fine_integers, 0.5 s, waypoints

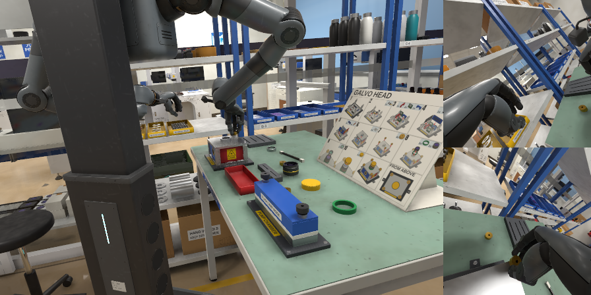R 460 -197 107, -1 1 -100, 97 -25 -1, 18, tips 17 29 123, 25 64 124, 6 64 124, -13 41 59. L 436 56 208, 56 -12 -82, -81 14 -57, 12, tips 16 -32 123, 25 -61 124, 6 -61 125, -13 -40 67. Base. Camera -687 -522 377, 91 31 -28, 30 -95 -8
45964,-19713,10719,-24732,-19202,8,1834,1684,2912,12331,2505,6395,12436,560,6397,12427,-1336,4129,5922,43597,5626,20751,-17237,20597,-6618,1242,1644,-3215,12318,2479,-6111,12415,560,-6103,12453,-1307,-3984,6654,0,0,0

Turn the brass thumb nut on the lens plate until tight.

45969,-19723,10791,-26126,-17381,105,251,1850,3860,12121,2508,6016,12333,560,5906,12243,-1336,4226,5802,43622,5628,20734,-17238,20599,-6619,1238,1642,-3226,12318,2461,-6118,12413,560,-6109,12450,-1320,-3983,6664,-1,0,1
